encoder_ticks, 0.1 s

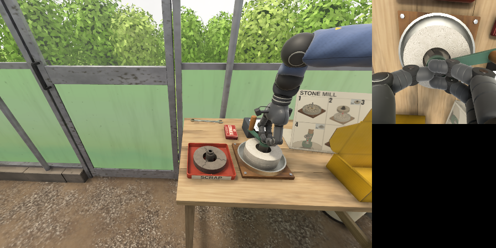R joints 128 44 -119 115 -78 23 151, 683 -273 924, 0 -1 -100, 100 8 0, 0, tips 0 -11 158, 15 0 157, -15 3 158. Torso joints 495. Base. Head 7 32. Camera 143 5 1332, 84 10 -54, 12 -99 0
3501,2553,692,3358,1158,2307,3771,0,0,-11,158,15,0,157,-15,3,158,495,0,0,2048,2126,2417

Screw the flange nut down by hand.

3488,2554,709,3352,1147,2304,3925,0,0,-6,155,15,1,158,-15,2,157,496,0,0,2048,2126,2417
